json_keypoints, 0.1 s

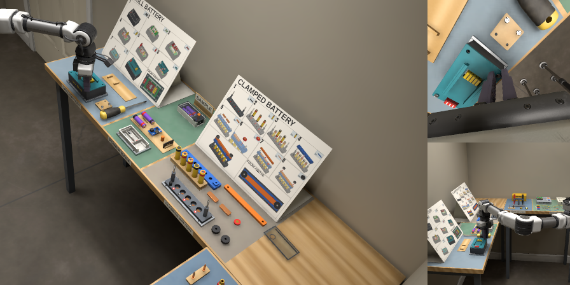R 782 -47 63, 0 0 -100, -59 -81 0, 13. Base. Camera 144 -1223 1111, 56 46 -69, 74 -65 17
{"arm": {"points": [782.0, -47.0, 183.0, 791.6, -33.9, 63.0, 772.3, -60.2, 63.0]}, "base": [0.0, 0.0, 0.000]}

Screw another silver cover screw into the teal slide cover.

{"arm": {"points": [782.0, -47.0, 190.0, 790.1, -33.0, 70.0, 773.8, -61.2, 70.0]}, "base": [0.1, -0.1, 0.000]}
